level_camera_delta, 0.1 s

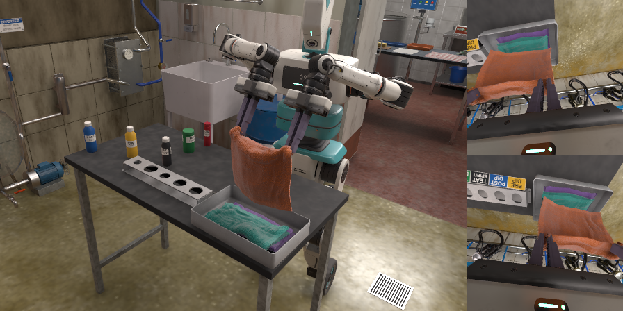R 36 474 1122, -32 87 -39, 77 0 -63, 8. L 183 474 1002, -32 87 -39, 77 0 -64, 8. Base. Camera 791, 1 45 89, 100 -3 0

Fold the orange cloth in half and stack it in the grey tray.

R500500500500500500498 L500500500500500500492 B500500500
